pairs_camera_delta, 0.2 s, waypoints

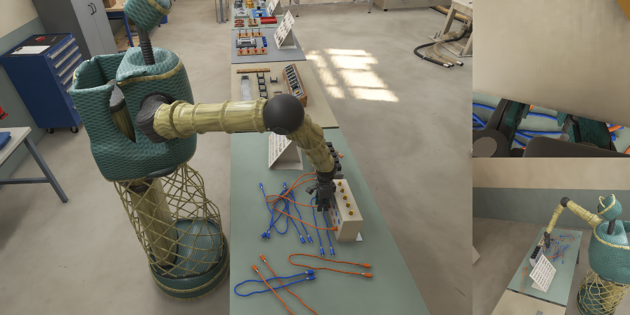R 399 220 1376, 11 76 64, 1 64 -76, 28. Base. Camera 1141, -5 -76 -65

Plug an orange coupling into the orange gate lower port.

position x=-5 y=-10 z=-12 rotation rx=-0.1 ry=+0.4 rz=-0.3 | base forward=+0 left=+0 turn_left=+0.0
